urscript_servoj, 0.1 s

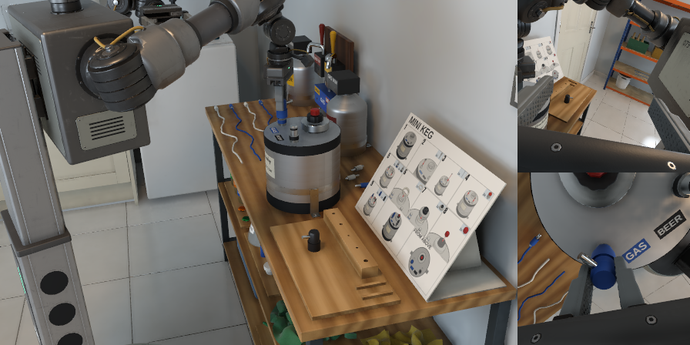R joints 106 -13 -121 60 -67 31 32, 588 25 266, -1 0 -100, -73 -68 1, 25. L joints 30 52 10 128 -66 45 -96, 376 230 487, -4 -99 -11, -100 3 7, 110. Torso joints 794. Camera -233 -1286 833, 44 78 -45, 86 -51 -5
servoj([1.8504, -0.2256, -2.1178, 1.0418, -1.1669, 0.5405, 0.5541]) # right
rq_move(196) # right
servoj([0.5269, 0.9131, 0.1780, 2.2329, -1.1450, 0.7889, -1.6716]) # left
rq_move(0) # left
set_torso([0.794])

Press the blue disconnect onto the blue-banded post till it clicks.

servoj([1.8492, -0.2247, -2.1171, 1.0438, -1.1648, 0.5353, 0.5560]) # right
rq_move(255) # right
servoj([0.5279, 0.9130, 0.1766, 2.2316, -1.1454, 0.7888, -1.6723]) # left
